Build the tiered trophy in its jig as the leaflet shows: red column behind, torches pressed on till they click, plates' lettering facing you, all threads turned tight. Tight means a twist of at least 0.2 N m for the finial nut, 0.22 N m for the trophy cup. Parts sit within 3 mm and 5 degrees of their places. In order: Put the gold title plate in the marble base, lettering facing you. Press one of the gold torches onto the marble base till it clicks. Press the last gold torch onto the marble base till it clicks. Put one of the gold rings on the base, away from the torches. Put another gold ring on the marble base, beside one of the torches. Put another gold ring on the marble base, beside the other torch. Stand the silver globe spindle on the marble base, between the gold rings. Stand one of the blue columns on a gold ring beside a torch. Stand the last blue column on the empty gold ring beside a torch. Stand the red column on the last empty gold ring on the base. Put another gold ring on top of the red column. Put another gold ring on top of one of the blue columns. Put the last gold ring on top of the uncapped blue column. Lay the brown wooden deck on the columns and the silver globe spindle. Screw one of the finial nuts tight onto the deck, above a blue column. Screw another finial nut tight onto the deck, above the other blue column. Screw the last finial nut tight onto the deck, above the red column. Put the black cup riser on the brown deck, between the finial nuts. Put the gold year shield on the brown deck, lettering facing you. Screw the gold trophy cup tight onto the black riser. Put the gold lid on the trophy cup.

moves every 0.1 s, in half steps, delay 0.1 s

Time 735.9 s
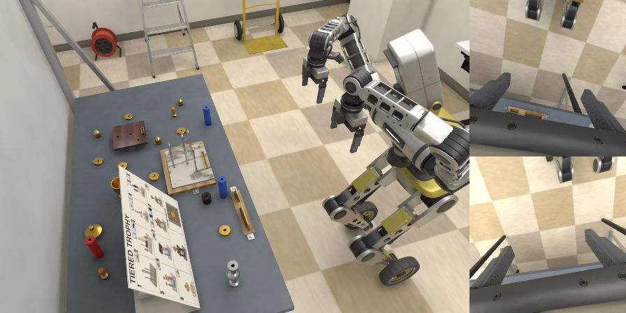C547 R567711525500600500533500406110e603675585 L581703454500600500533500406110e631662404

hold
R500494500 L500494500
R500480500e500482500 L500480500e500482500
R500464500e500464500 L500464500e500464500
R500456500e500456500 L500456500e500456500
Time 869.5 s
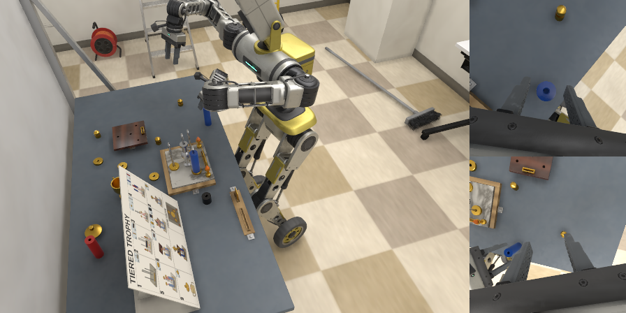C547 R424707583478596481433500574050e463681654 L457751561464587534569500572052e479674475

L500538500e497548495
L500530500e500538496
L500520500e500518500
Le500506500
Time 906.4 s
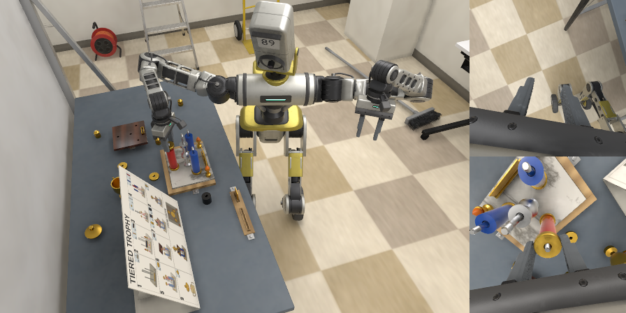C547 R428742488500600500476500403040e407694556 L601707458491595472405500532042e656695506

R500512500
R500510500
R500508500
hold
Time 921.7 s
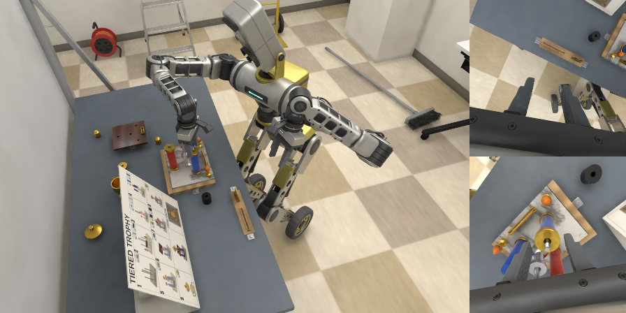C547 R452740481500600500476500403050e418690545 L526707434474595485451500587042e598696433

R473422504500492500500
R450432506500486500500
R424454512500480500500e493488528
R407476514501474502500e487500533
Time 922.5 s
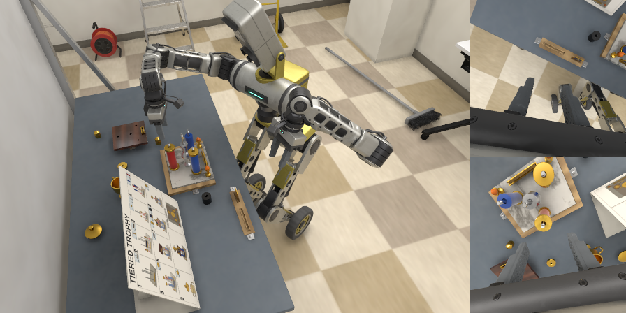C547 R424720486500600500503500400061e416683555 L526707434474595485451500587042e599696433

R400522515501472502500e490520511
R403534516500472500500e490524511
R409548513500474500500
R417558511501476502500
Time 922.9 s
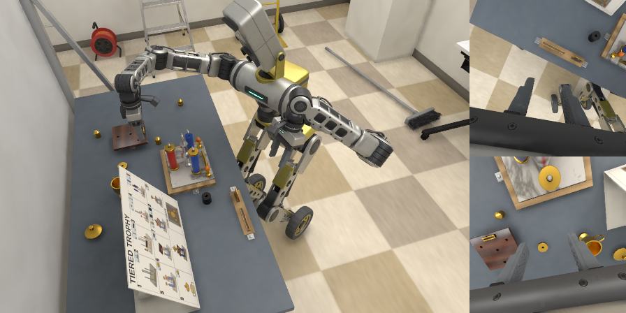C547 R402724489501600500524500403061e414688558 L526707434474595485451500587042e598696433

R427570511499478503500
R435580509499482503500
R444586507500484500500
R450590506500486500500
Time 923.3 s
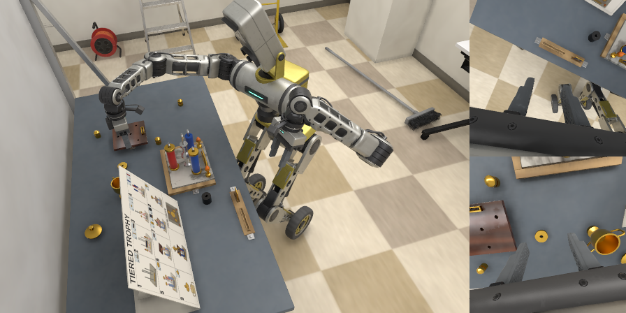C547 R384742492500600500541500409061e412698557 L526707434474595485451500587042e598696433

R451590508499486503500
R454588506499486503500
R464576504500490500500
R479560501500494500500
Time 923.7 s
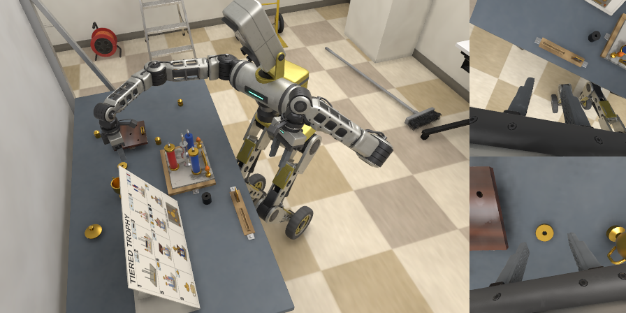C547 R375759493500600500550500413061e411705555 L526707434474595485451500587042e598696433

R489540501
R496524502
R500510500
R500502500
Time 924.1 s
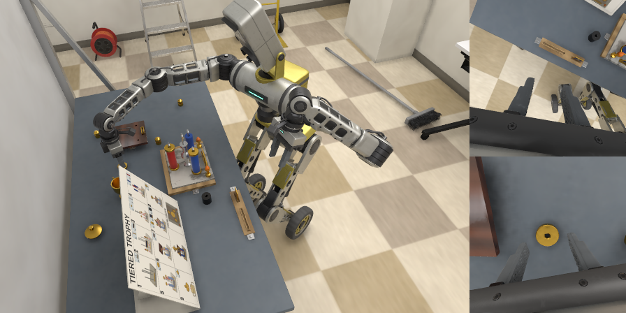C547 R372769494500600500552500415061e412710553 L526707434474595485451500587042e598696433

hold
hold
R500512500
R498526501
R498530501
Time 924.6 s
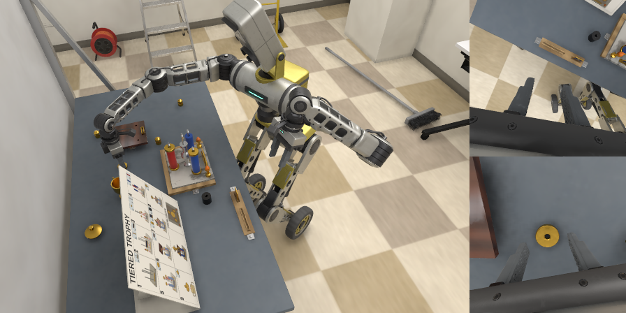C547 R372771494500600500552500415061e412711553 L526707434474595485451500587042e598696433

R500528500
R500520500
R500514500
hold
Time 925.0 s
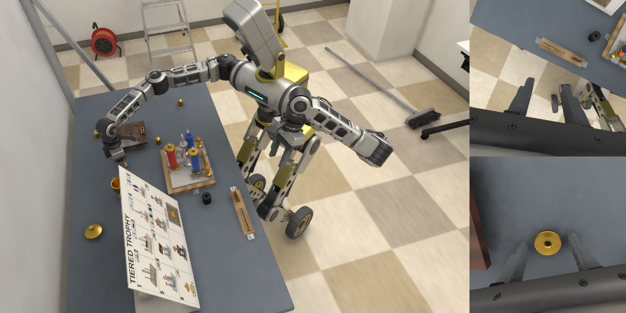C547 R371776494500600500552500415061e412713553 L526707434474595485451500587042e598696433

R500502500
R500500500500500500460
R500500500500500500460
R500500500500500500460
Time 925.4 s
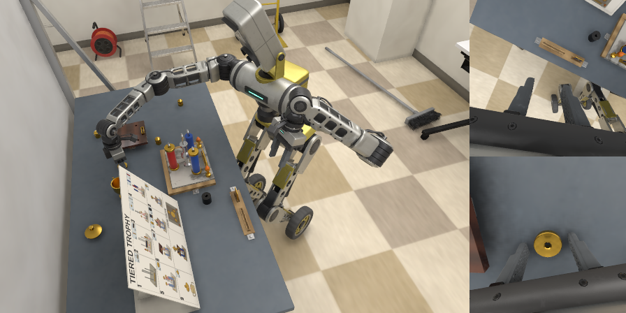C547 R371777494500600500552500415041e412713553 L526707434474595485451500587042e598696433

R500500500500500500490
R500500500500500500490
R500500500500500500490
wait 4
R500476500
R504448500
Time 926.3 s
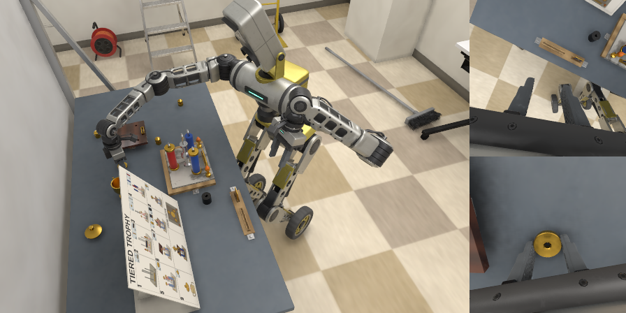C547 R371775494500600500552500415039e412712553 L526707434474595485451500587042e598696433

R524428504
R546420507
R563420512
R575422513
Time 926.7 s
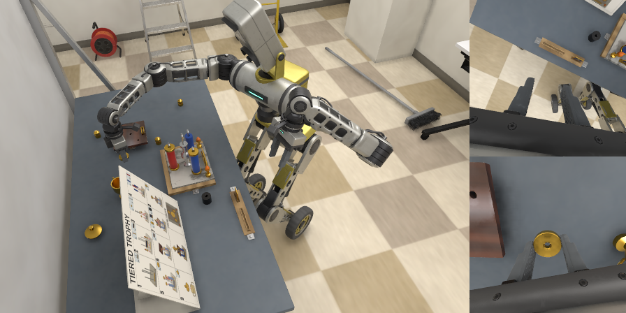C547 R378761495499600500552500415039e410707558 L526707434474595485451500587042e598696433

R578426514
R580426515
R585430515
R587434514
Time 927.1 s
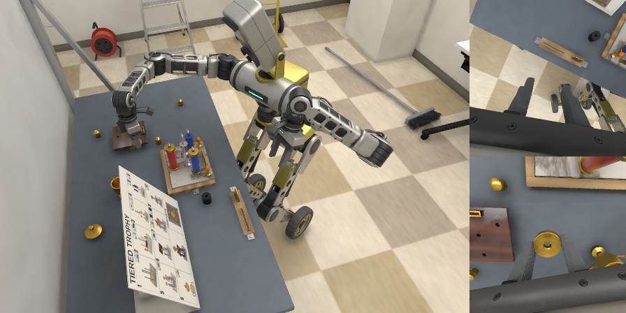C547 R398742498499600500552500415039e410698569 L526707434474595485451500587042e598696433

R591442514
R596454516
R604472517
R608486517e504482505
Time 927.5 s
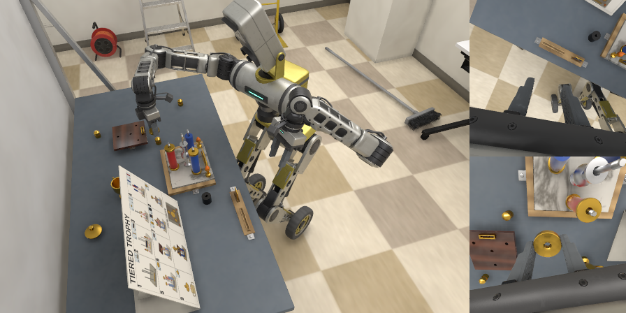C547 R416733501499600500552500415039e410694571 L526707434474595485451500587042e598696433

R608490517e505480497
R604492517e505482491
R587504514
R562516510
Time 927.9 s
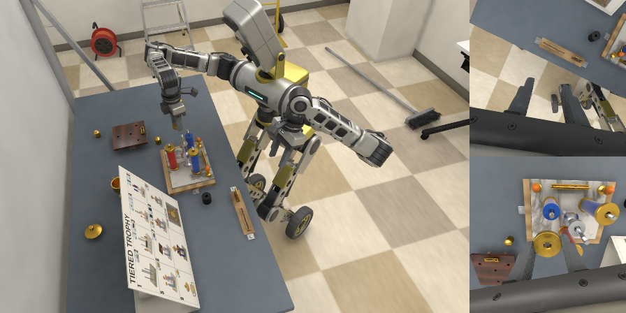C547 R438731505499600500552500415039e412690571 L526707434474595485451500587042e598696433

R536520505
R514518502
R502512499
hold
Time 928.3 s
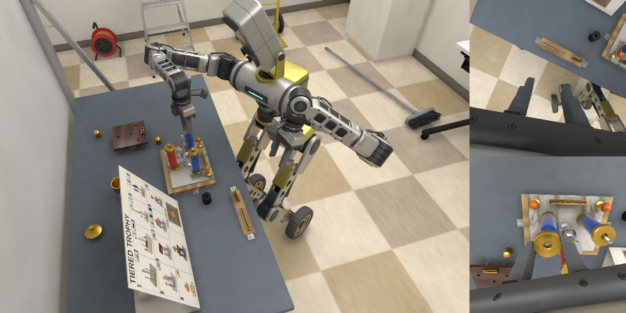C547 R445735506500600500552500415039e412691569 L526707434474595485451500587042e598696433

R500500500
hold
R500500500
R499504498
R501510497
R502512499
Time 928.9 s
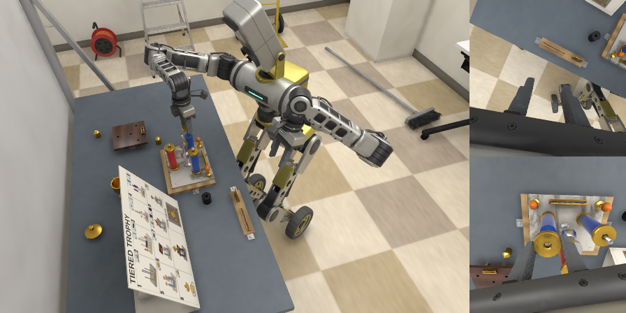C547 R444735506500600500552500415039e411691569 L526707434474595485451500587042e598696433

R500512500
R500512500
R500512500
R500512500
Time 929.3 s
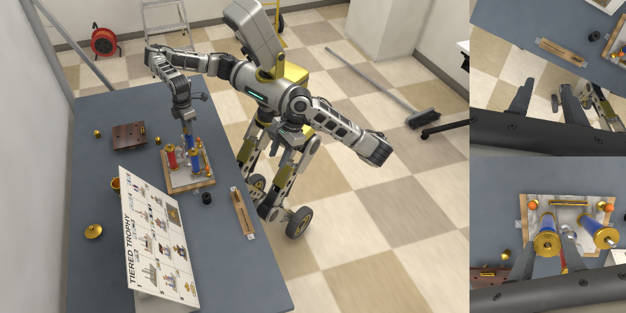C547 R445738505500600500552500415039e411693569 L526707434474595485451500587042e598696433

R500512500
R500512500
R500512500
R500500500
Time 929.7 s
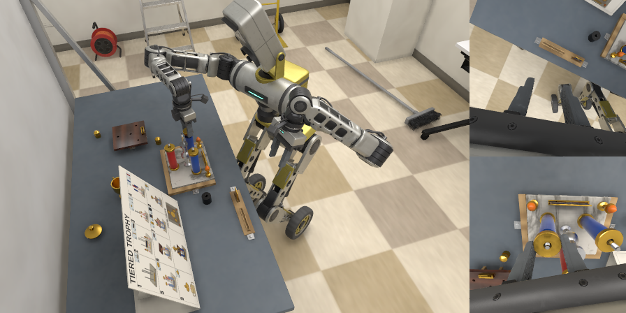C547 R445740505500600500552500414039e411693569 L526707434474595485451500587042e598696433

hold
hold
hold
hold
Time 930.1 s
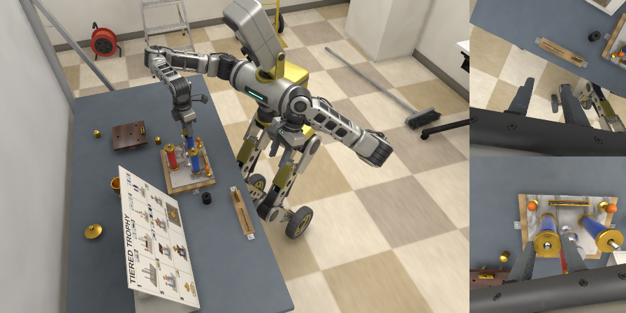C547 R444740505500600500552500415039e411693569 L526707434474595485451500587042e598696433

hold
R499500498
hold
R501502497
hold
R504500498
R504500500
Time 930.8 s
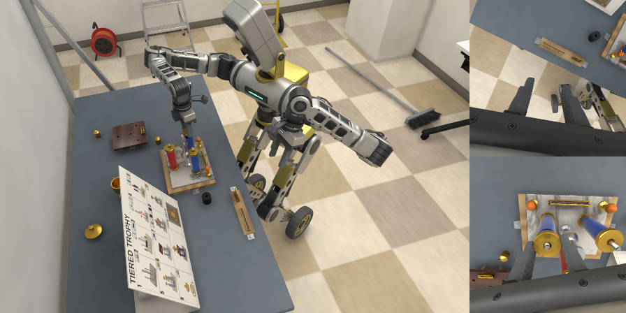C547 R444740505500600500552501415039e411693568 L526707434474595485451500587042e598696433

hold
R503500501
R501500502
hold
R500500500
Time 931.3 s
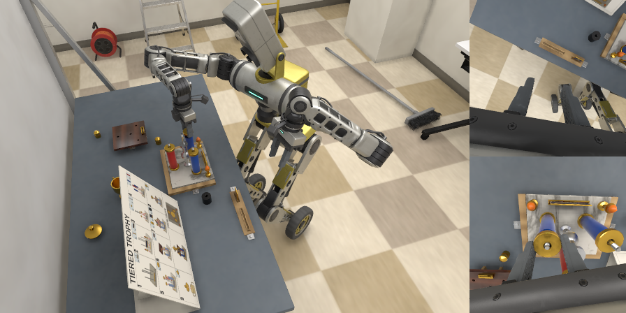C547 R444740505499600500552500415039e411693568 L526707434474595485451500587042e598696433

hold
hold
R502502499
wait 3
R502504499
R502508499
